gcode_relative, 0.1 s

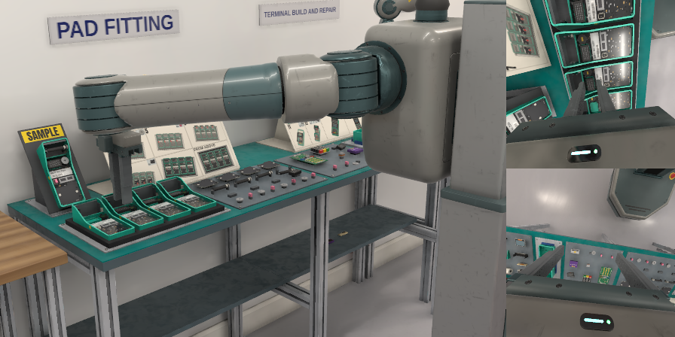R 437 -413 214, 0 0 -100, 0 100 0, 128. L 640 364 58, 0 0 -100, -100 2 0, 27. Base. Camera -617 1140 572, 69 -66 -30, -70 -72 -1

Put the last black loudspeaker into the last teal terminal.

T2 G91 G1 X-2.7 Y-21.0 Z2.2 A0.0 B0.0 C0.3 S27.4
